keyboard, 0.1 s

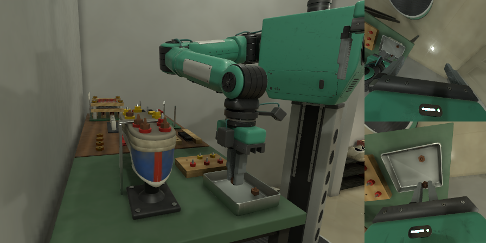R 126 224 468, 0 100 -1, 40 0 -92, 15. L 348 -9 399, 0 100 0, 69 0 -72, 110. Camera 286, 1 21 98, 100 -4 0

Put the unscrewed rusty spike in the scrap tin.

R> a2 f8 s1 x15
